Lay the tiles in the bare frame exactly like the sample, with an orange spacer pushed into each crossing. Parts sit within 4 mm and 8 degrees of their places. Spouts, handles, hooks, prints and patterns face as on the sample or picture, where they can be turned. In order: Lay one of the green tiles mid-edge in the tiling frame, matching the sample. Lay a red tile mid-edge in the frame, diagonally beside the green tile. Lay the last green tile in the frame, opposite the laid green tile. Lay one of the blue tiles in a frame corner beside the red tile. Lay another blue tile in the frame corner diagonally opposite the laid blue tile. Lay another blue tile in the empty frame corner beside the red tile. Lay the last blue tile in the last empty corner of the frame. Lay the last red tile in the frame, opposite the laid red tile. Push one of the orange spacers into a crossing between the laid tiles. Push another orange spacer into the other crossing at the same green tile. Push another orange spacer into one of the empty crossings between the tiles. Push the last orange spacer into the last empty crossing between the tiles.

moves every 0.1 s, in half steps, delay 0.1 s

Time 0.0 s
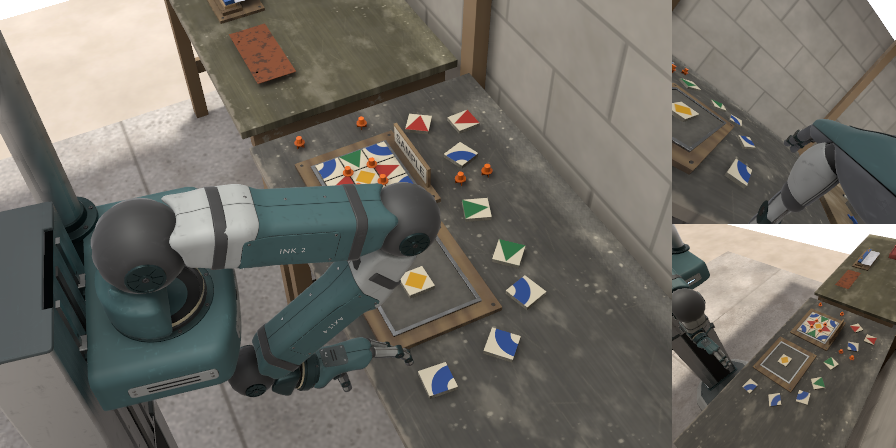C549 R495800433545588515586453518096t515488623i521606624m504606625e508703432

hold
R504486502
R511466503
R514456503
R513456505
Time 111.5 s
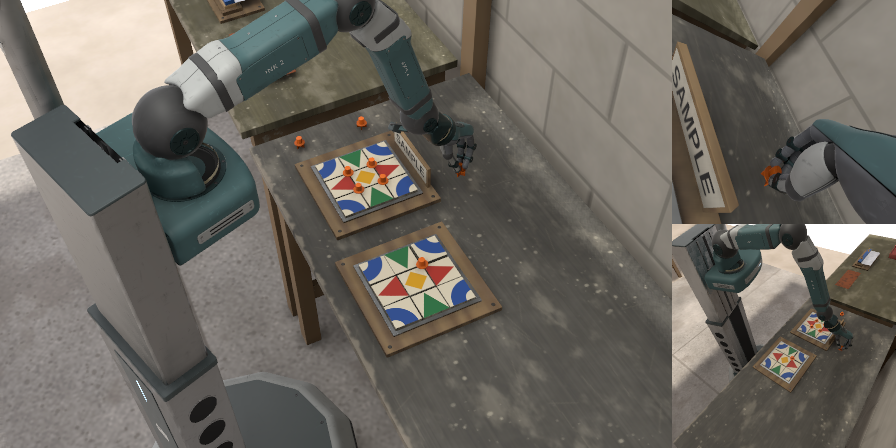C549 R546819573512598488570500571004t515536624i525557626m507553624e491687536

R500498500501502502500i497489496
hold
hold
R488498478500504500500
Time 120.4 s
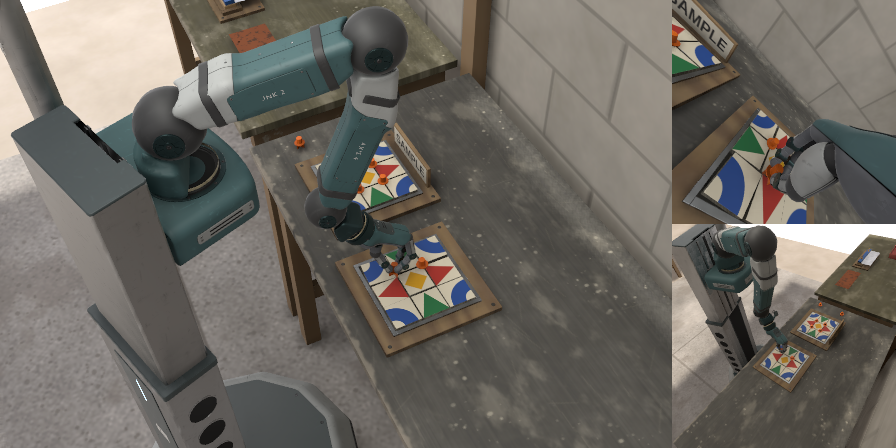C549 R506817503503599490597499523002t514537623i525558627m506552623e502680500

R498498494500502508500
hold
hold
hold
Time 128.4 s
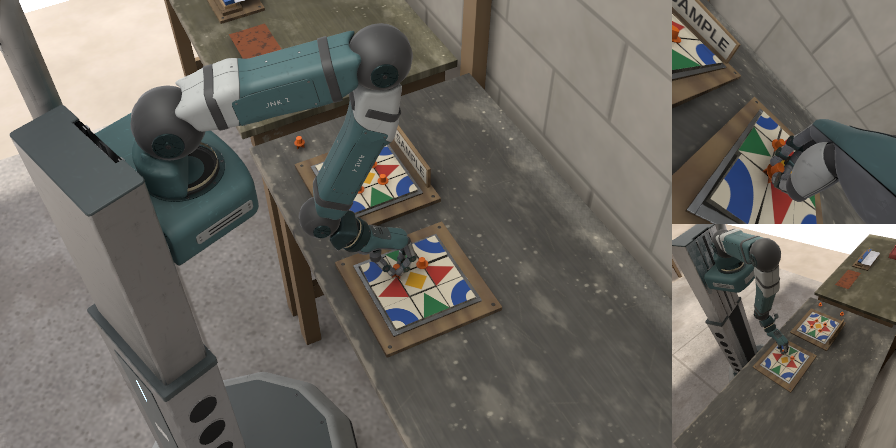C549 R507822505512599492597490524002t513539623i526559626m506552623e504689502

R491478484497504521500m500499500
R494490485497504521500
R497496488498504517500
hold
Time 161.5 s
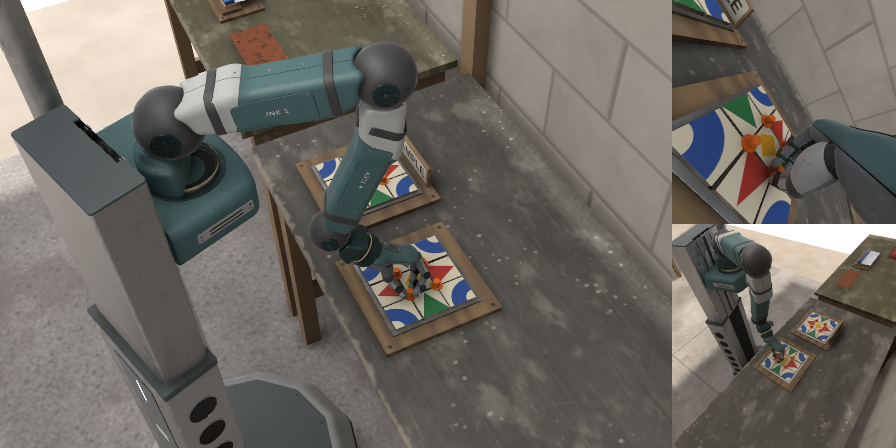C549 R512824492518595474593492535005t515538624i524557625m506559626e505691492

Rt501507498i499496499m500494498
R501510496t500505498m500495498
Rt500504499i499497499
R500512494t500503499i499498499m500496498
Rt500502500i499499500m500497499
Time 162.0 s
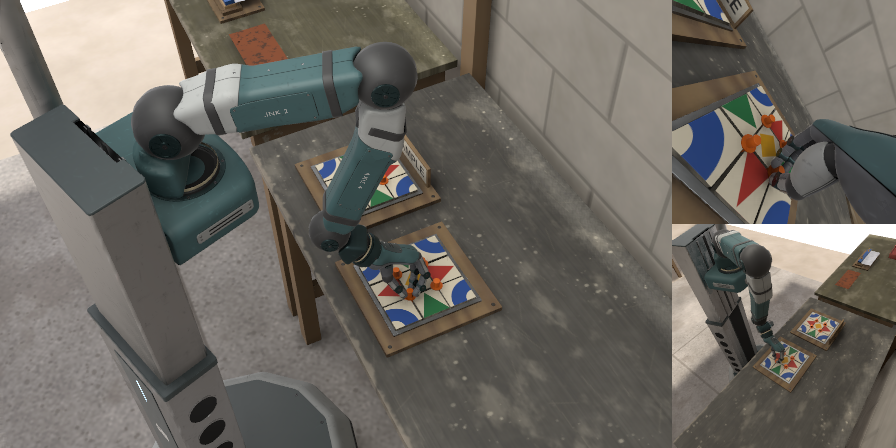C549 R512824492518595474593492535005t515537624i524556625m506559626e505691492

Rt500501500i500499500m500499500
R501510496t500499500i500501500m500502500
R499508496t500497500i500504500m500504500
R499504496t500493500i500508500m500507499
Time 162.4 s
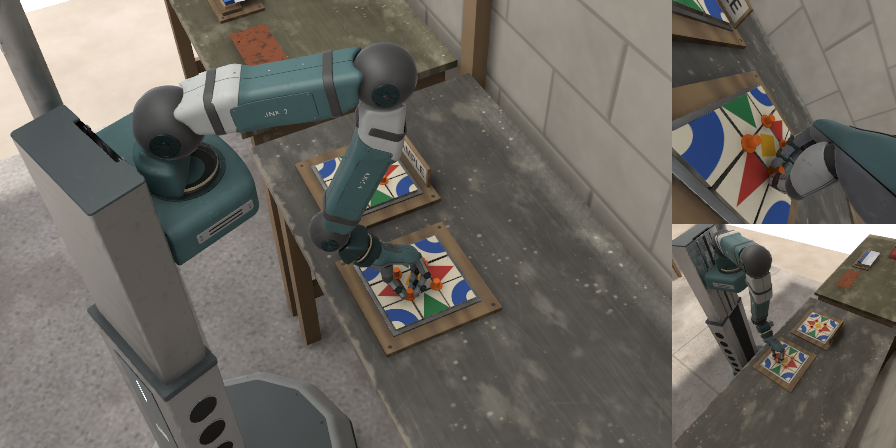C549 R512824492518595474593492535007t515536624i524557625m506560626e505691492

R499488496t500489500i501511500m500508499
R498466494501502502500t500490501i500510501m500505500
R492444486503510505500t500491500i500509500m500506500
R487428475508516508500i499506500m500505500
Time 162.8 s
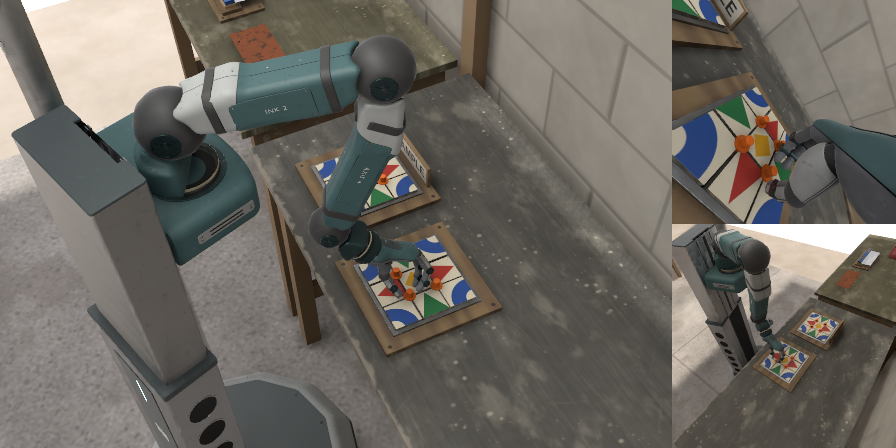C549 R512818491515595475594493532029t515525624i524569625m506569625e503683491

R483424467509522510500t500492500i500508500m500508500
R482430465509522512500t500495500i500504500m500505500
R486448473506518509500t500493500i500506500m500506500
R491464482505512505500
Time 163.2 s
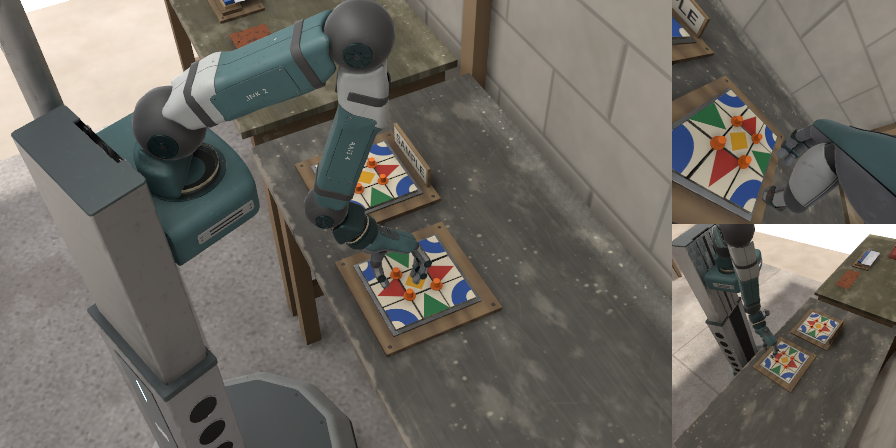C549 R508804485506598479598498519043t515518624i524576625m506576625e497668486

R497482490503506503500
R501496496501502502500
hold
hold
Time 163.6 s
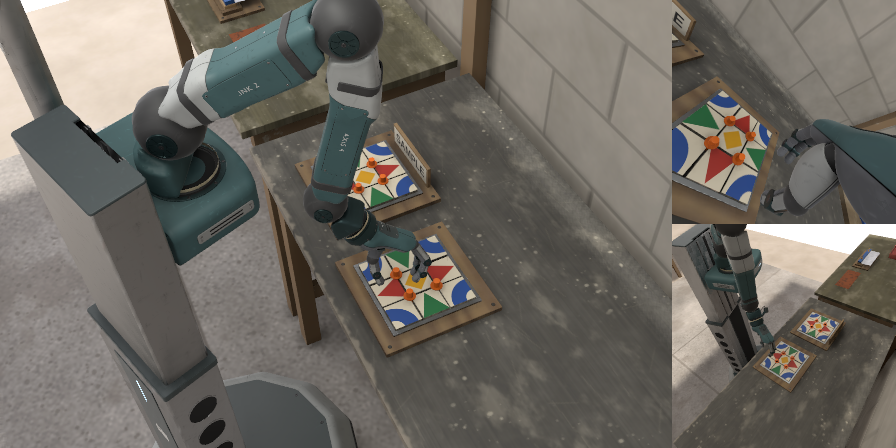C549 R507801484503598480599500515050t515514624i524579625m507579625e493661484

R506518507506506500500t500506500i500495500m500495500
R513540517513512501500t500512500i500489500m500489500
R524560527519516501500t500512500i500488500m500488500
R527570532521518501500t500503500i500496500m500495500
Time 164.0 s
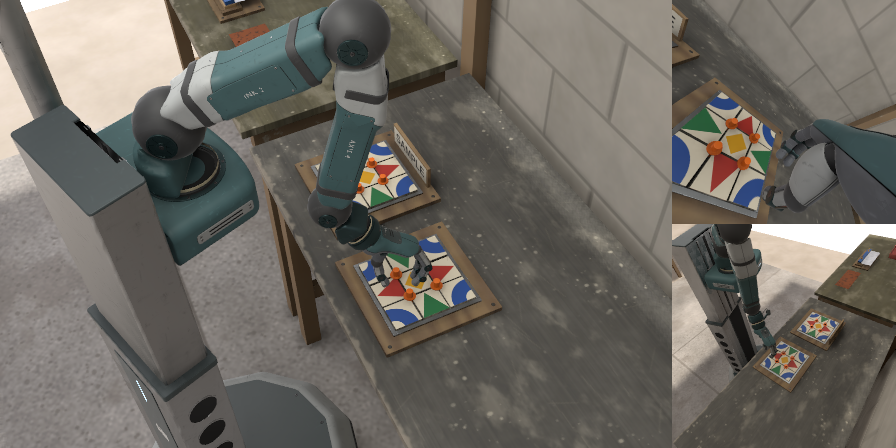C549 R510809487501599489600500507031t515524624i524570625m507570625e497669486

R519562526517516502500t500502500i500496500m500495500
R510544516511510501500t500502500i500496500m500495500
R504524507m500495500
R501508504t500504500i500496500m500495500
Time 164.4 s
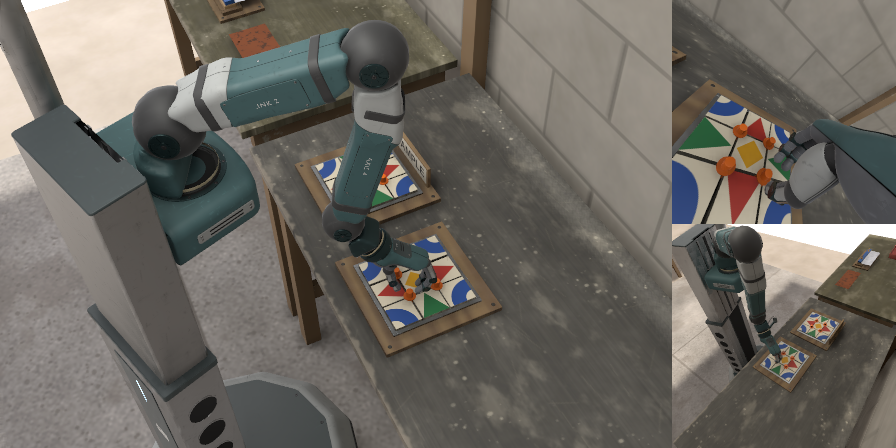C549 R513818491499600497600501499024t515526624i524566625m506564625e501678488

Rt500504500i500496500m500495500
Rt500504500i500496500m500495500
Rt500504500i500496500m500494500
Rt500504500i500496500m500494500
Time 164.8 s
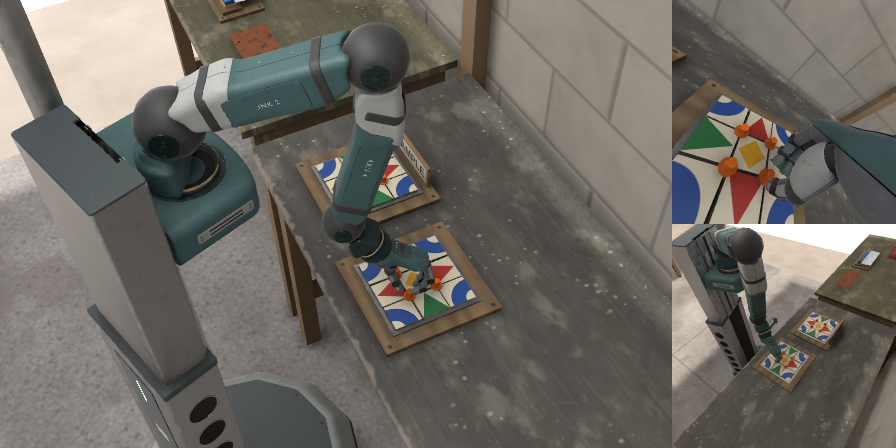C549 R513819491500600497600500499013t515531624i524560625m507557626e502680488

Rt500504500i500496500m500494499
Rt500504500i500495500m500495499
Rt500504500i500495500m500497500
Rt500504500i500495500
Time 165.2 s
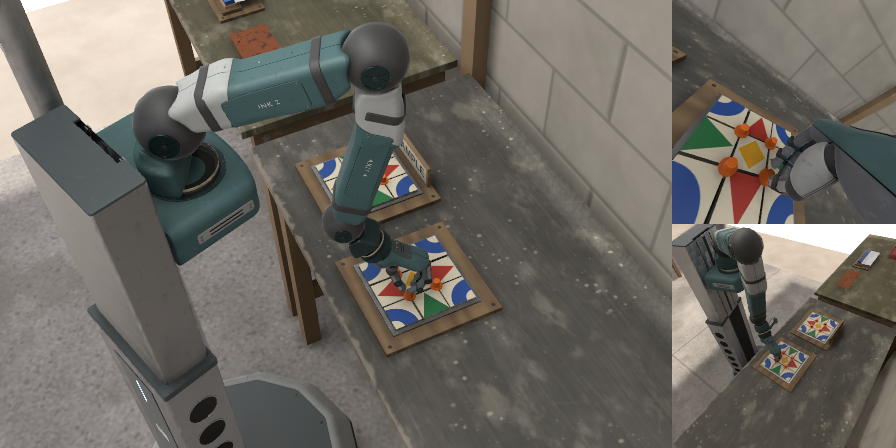C549 R513819491500600497600500499003t515535624i524556625m507551625e502680488

Rt500504500i500495500
Rt500504500
Rt500504500
Rt500502500
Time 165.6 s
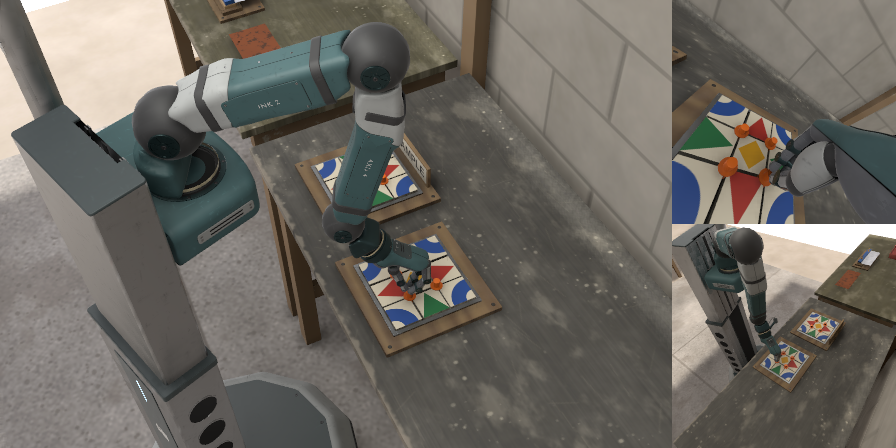C549 R513819491500600497600500499000t515539624i524551626m507551625e502680488

Rt500507497i499496498m499496498
Rt501515494i497492497m499492496
Rt501515494
R500504500t501506498i499497499m500497499
R500508500t500501500i500499500m500500499
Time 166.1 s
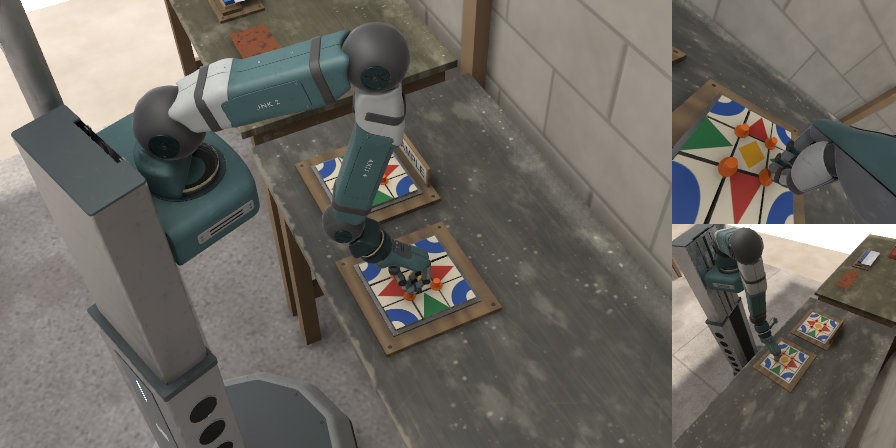C549 R513819491500600497600500499000t515542623i523549625m506549625e502680488

R500508500
R500508500m500500499
R500508500m500499500
R500508500i499497499m500497500
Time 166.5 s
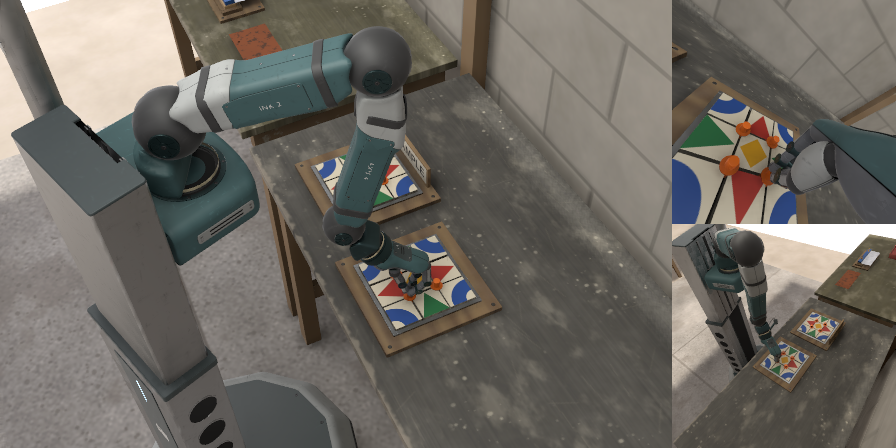C549 R513821491500600497600500499000t515541624i524550626m506550624e502681488

Rt501506498i499495498m500496499
Rt501507497m500495498
Rt501508497i498495498
Rt501509497m499495498
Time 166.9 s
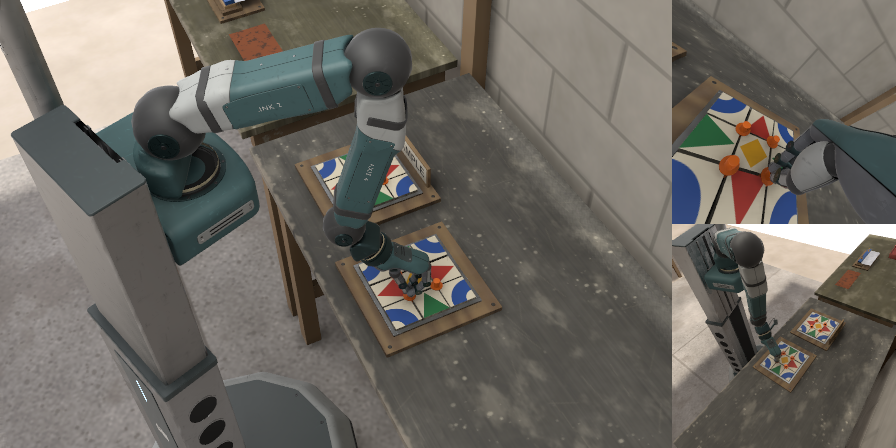C549 R513821491500600497600500499000t516542624i524549625m507549625e503682488

Rt501510497i498494498
Rt501511496m499494497
R498502501t501512495i498493497
R498488501t501513495
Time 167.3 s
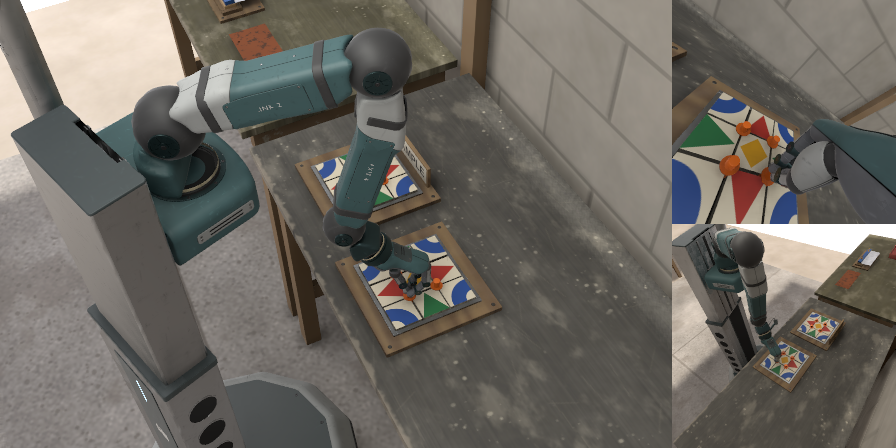C549 R513821491500600497600500499000t515542624i524549625m506548625e503682488

R497470497500502500500
R490450486500506500500t501507497i499498499m500499498
R483438476500508500500t500500499i500504500m500504499
R478436471500510500500t500482501i500518500m501518500
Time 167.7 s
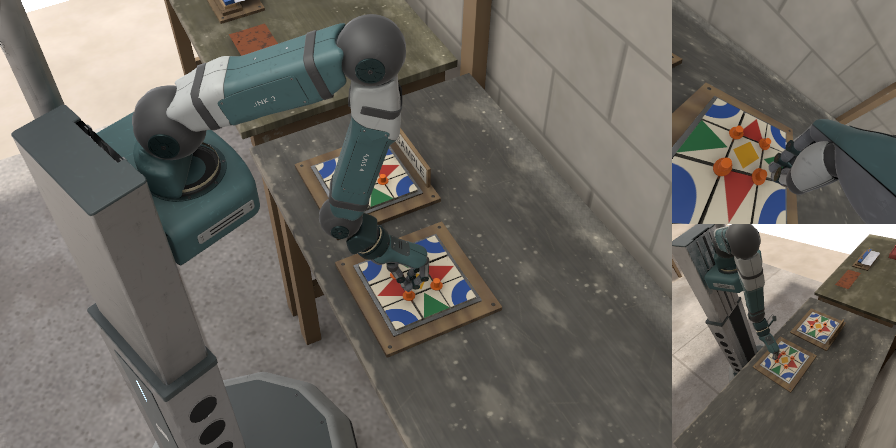C549 R512813489500600498600500496000t516543623i524550625m507549625e500676487

R476442471500510500500t499493501i501512501m500508501
R481456476500508500500t500484501i500515500m500516501
R487472483500506500500t500481500i499517500m499518500
R493486489i499515500m500517500
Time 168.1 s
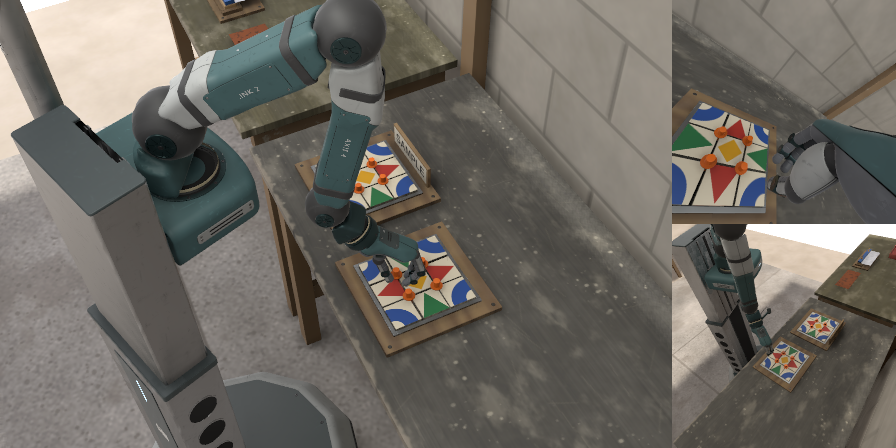C549 R507801484500600498599500489030t515525624i524570626m507569625e493662482

Ri499510500m500510500
Rt500496500
hold
hold
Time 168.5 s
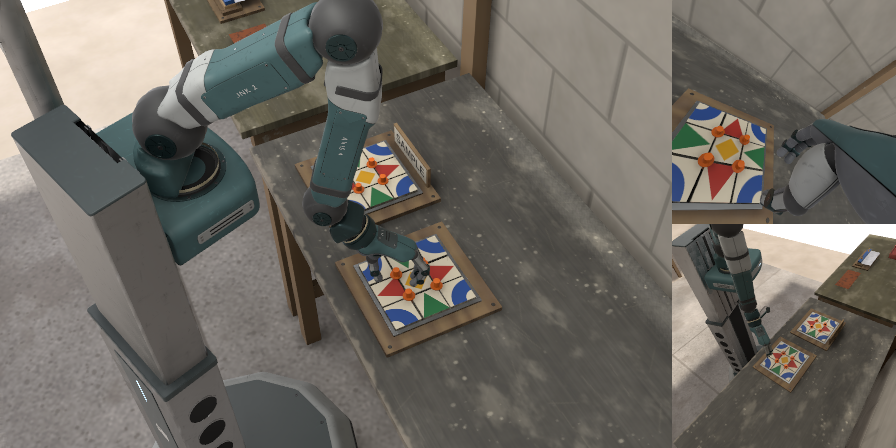C549 R507801483500600498599500489050t515514624i524579626m507579625e492661482

hold
hold
hold
hold
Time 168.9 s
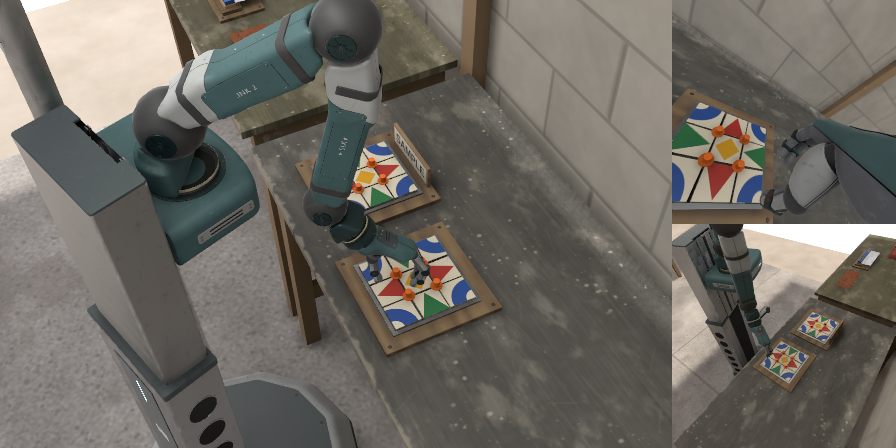C549 R507801483500600498599500489050t515514624i524579626m507579625e492661482

hold
hold
hold
hold
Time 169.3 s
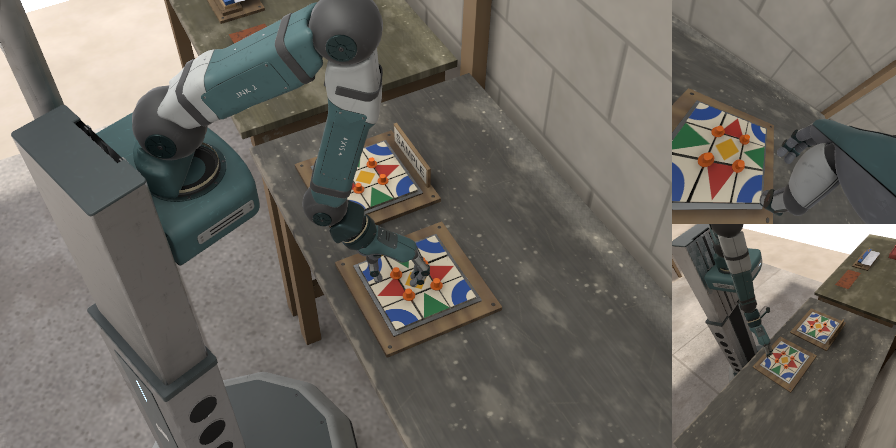C549 R507801483500600498599500489050t515514624i524579626m507579625e492661482

done
